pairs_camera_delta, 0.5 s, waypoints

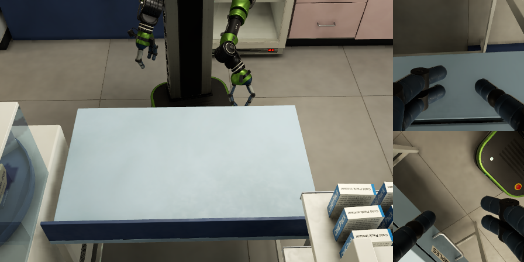R -211 -299 1847, 0 65 76, 49 -66 56, 49, tips 0 -34 146, 12 32 147, -12 32 147. L 192 -117 1890, 0 97 26, 99 3 -12, 31, tips 0 27 146, 12 -21 148, -12 -21 147. Base. Camera 1433, 0 -65 -76

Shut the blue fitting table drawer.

R: position x=+0 y=+0 z=+0 rotation rx=-0.1 ry=+0.0 rz=+0.0 grip=+1 index index_x=+0 index_y=+0 index_z=+0 middle middle_x=+0 middle_y=+1 middle_z=+0 | L: position x=+23 y=-85 z=-11 rotation rx=+11.6 ry=+12.6 rz=+4.9 grip=+23 thumb thumb_x=+0 thumb_y=+10 thumb_z=-1 index index_x=+0 index_y=-15 index_z=-1 middle middle_x=+0 middle_y=-13 middle_z=-1 | base forward=+0 left=+0 turn_left=+0.0
